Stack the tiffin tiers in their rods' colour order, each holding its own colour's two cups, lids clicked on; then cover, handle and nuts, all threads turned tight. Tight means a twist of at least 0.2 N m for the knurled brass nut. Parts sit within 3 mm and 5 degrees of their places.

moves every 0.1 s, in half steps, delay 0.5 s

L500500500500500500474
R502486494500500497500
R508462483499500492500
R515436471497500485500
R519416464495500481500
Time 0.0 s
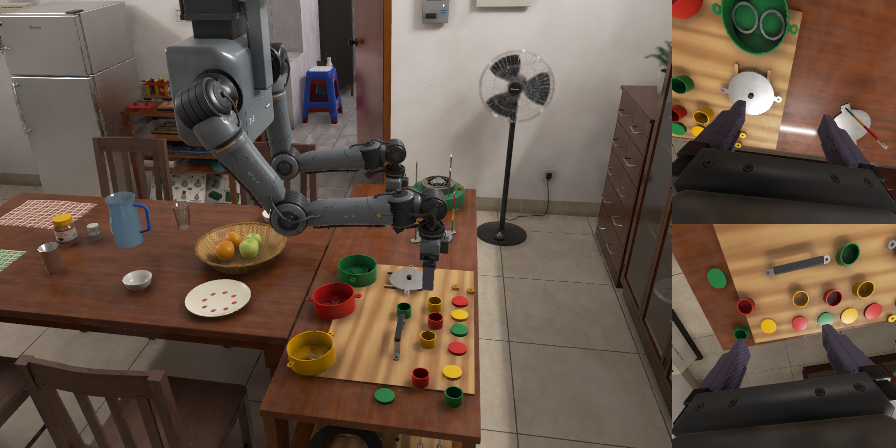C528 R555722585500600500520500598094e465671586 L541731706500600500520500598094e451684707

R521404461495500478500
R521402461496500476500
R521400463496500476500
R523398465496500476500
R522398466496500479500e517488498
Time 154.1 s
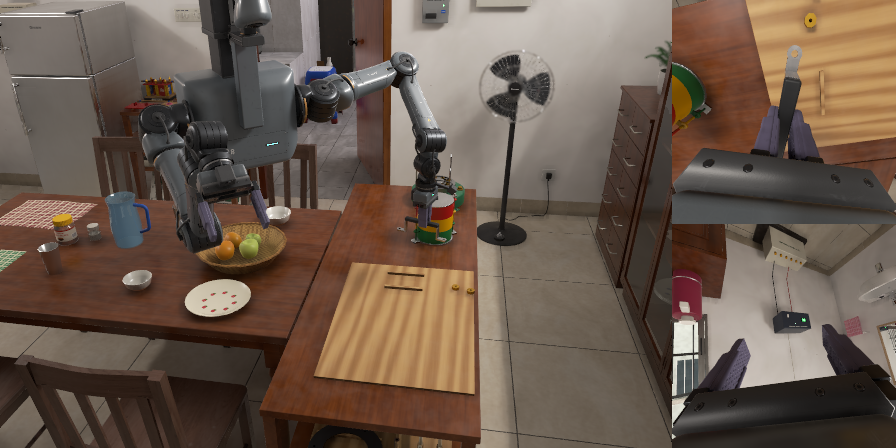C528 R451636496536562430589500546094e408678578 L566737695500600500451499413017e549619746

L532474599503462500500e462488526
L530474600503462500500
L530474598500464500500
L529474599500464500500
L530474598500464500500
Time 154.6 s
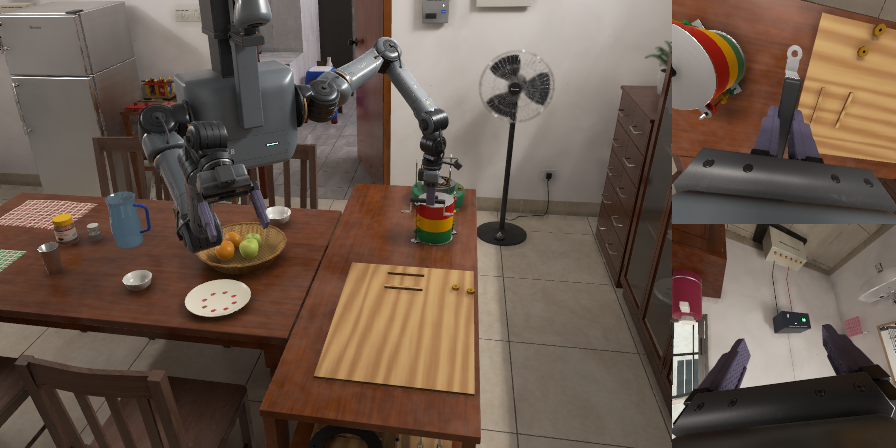C528 R451636496536562430589500546094e408678578 L575730723500600499484499401017e535609757

L528476594500466500500
L523480574501472498500
L518486552501480498500e496508505
L507494526500490500500
hold
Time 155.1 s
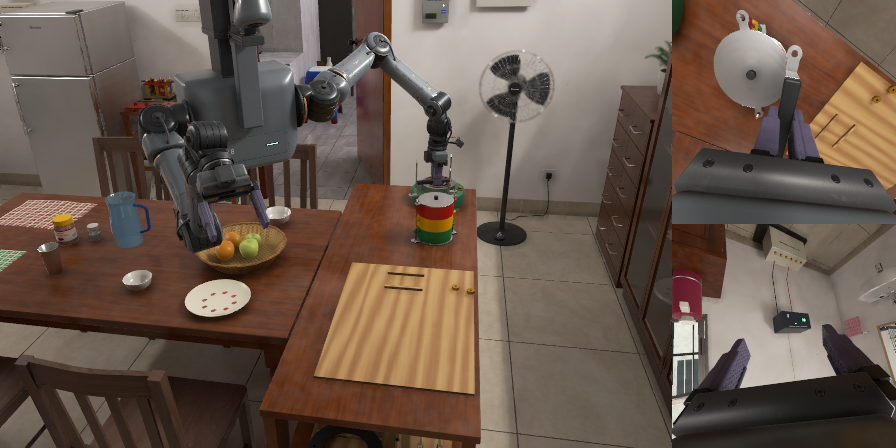C528 R451636496536562430589500546094e408678578 L583723750500600500519500402017e527606762

L500500500
hold
L501504498
L501522498
L501540498500498503500
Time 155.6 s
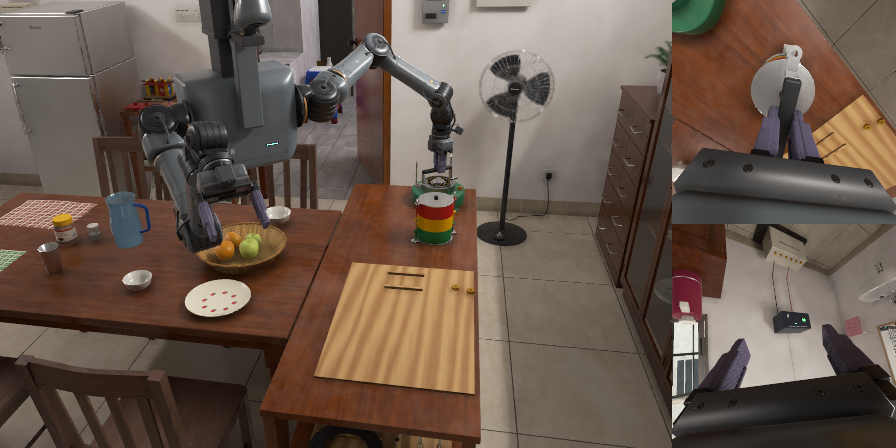C528 R451636496536562430589500546094e408678578 L587719765500600499538499407017e525607763

L500546500
L500544500
L502536501
L500530500
L500524500
L500522500
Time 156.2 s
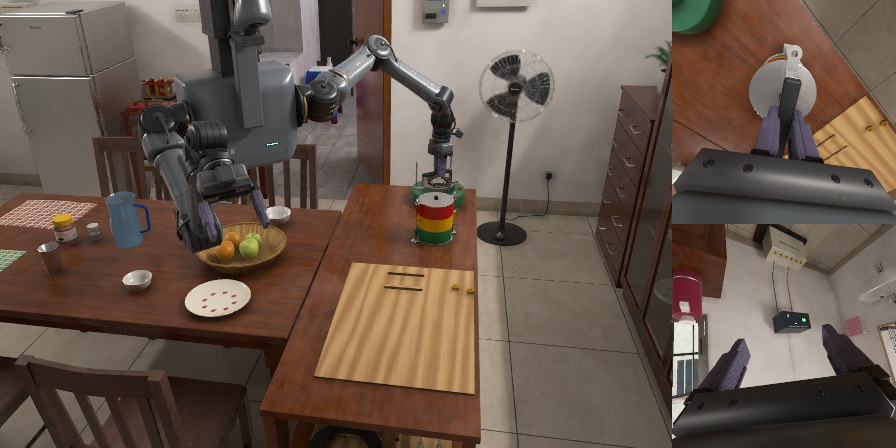C528 R451636496536562430589500546094e408678578 L588724765499600500538500408017e528609762

L500522500
L500518500
L501510498
L500508500
hold
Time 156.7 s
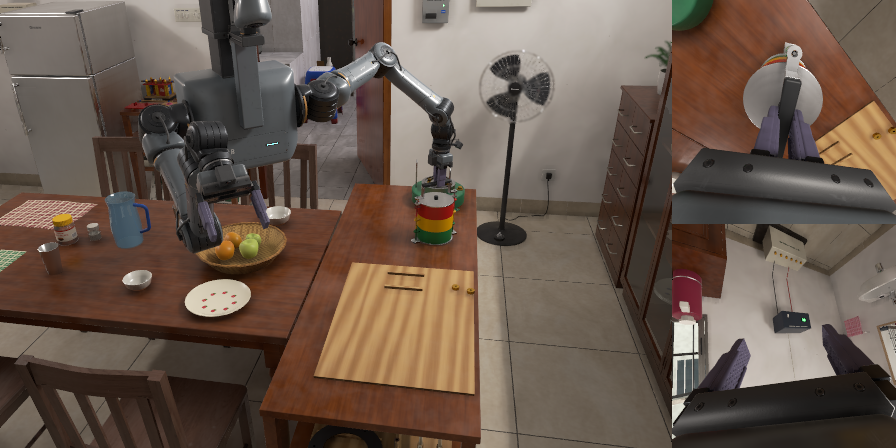C528 R451636496536562430589500546094e408678578 L588734765499600500538500408017e531614761

hold
L498496499
L498484499
L500474500
L502470501e487490507
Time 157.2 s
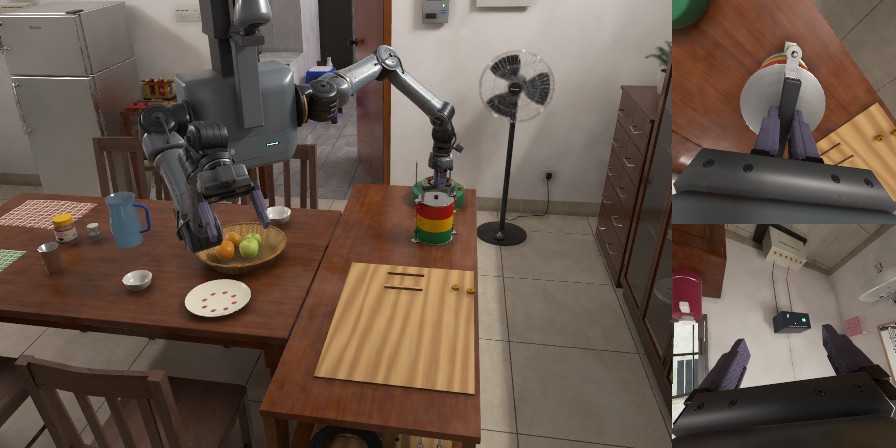C528 R451636496536562430589500546094e408678578 L588737765498600499539500408017e533616760

L500472500e491492505
L500478500
L500486500
hold
hold
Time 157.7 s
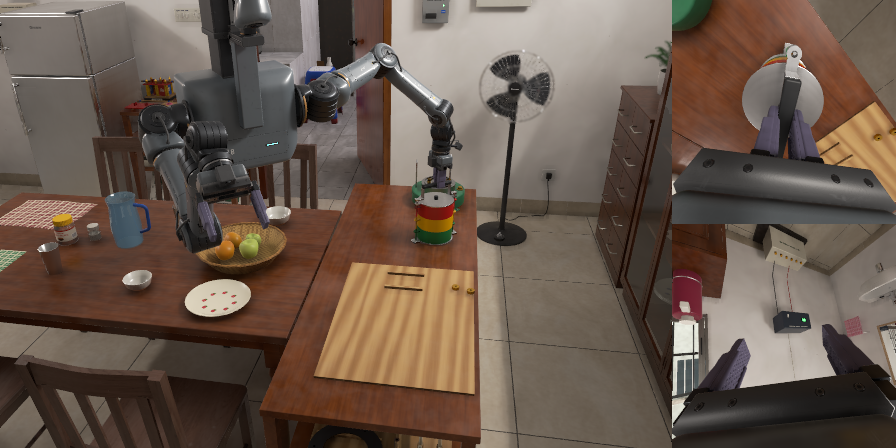C528 R451636496536562430589500546094e408678578 L588734765499600500538500408017e531614761

hold
L502514501
L502526501
L501528498
L501524498
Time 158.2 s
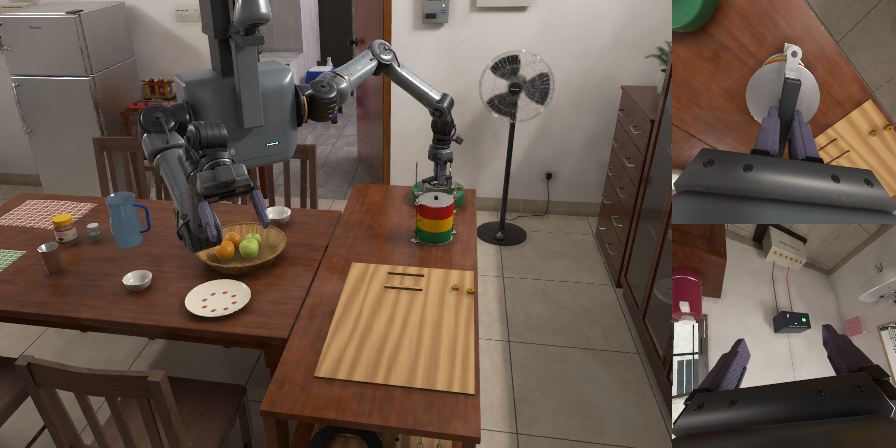C528 R451636496536562430589500546094e408678578 L588729765499600500538500408017e529612762

L500522500
L500520500
L500514500
hold
hold
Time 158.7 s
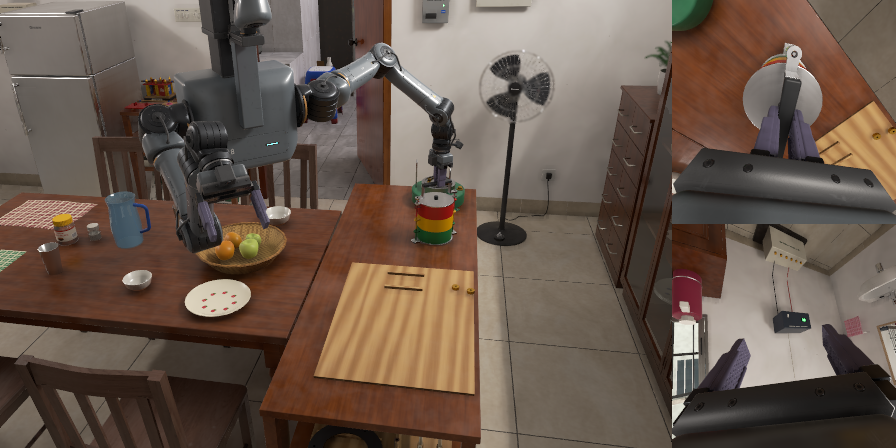C528 R451636496536562430589500546094e408678578 L588734765499600500538500408017e531614761

L500500500500500500500
hold
hold
hold
hold
hold
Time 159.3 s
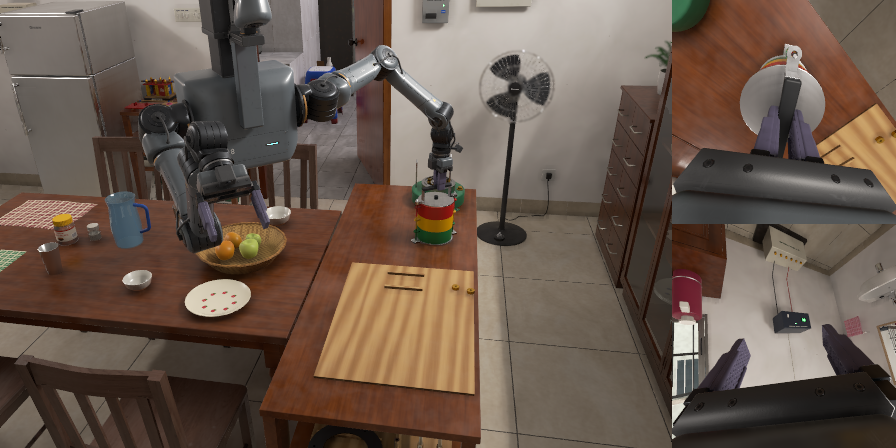C528 R451636496536562430589500546094e408678578 L588737765500600500538500408017e532616761

hold
hold
L500500500500500500512
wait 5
L500496500
L500476500499498502500
L501456496498498503511
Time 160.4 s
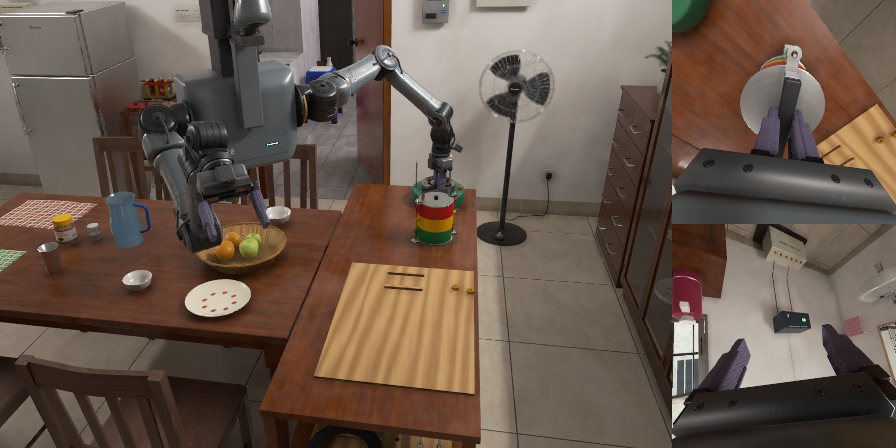C528 R451636496536562430589500546094e408678578 L588737765500600500538500408018e532616761

L500452484499500502500
L500464467
L499498443
L501528424
L501544412500502500500e528532487
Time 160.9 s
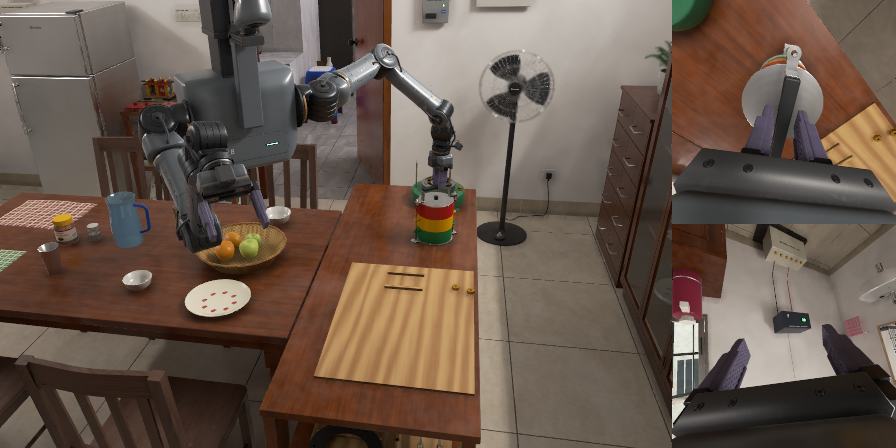C528 R451636496536562430589500546094e408678578 L588734765499600500539500408035e532615761

L501550409
L499552408
L501550409
L501550409
L501550409500502500500
